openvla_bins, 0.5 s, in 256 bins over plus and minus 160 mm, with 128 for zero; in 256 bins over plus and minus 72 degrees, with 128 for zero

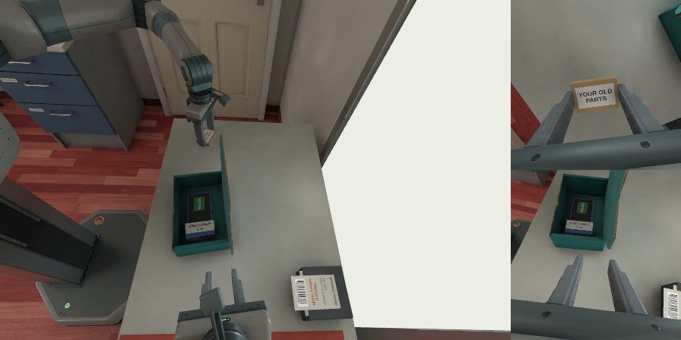R -68 222 472, -17 -8 98, 99 -4 16, 40. L -177 -125 840, -8 56 83, -29 78 -56, 69. Base. Camera 713, 8 -55 -83

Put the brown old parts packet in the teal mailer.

128 129 128 128 128 128 80 129 194 58 130 115 109 127 128 128 128
